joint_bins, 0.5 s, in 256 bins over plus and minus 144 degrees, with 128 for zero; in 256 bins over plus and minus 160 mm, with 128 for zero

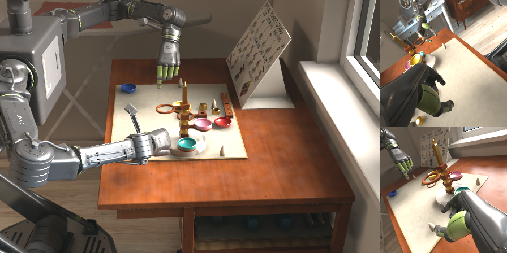R joints 75 64 -91 109 138 -37 -5, 395 -109 82, -46 67 -59, 82 57 0, 19, tips 15 23 124, 15 71 125, 7 43 74, -10 40 66, -21 39 60. L joints 83 65 -78 104 121 -77 -47, 395 227 115, -15 -1 -99, -7 100 0, 24, tips 15 -20 124, 15 -74 126, 6 -43 74, -10 -41 66, -21 -40 59. Torso joints 291. Base. Camera 608 -1557 982, -5 86 -50, 100 7 2

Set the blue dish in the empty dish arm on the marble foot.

128 128 128 128 128 128 128 50 128 128 128 128 128 128 128 128 128 128 128 128 128 128 128 120 151 128 140 130 132 108 124 128 135 128 128 121 128 128 128 128 128 128 128 128 129 128 128 128 128 128
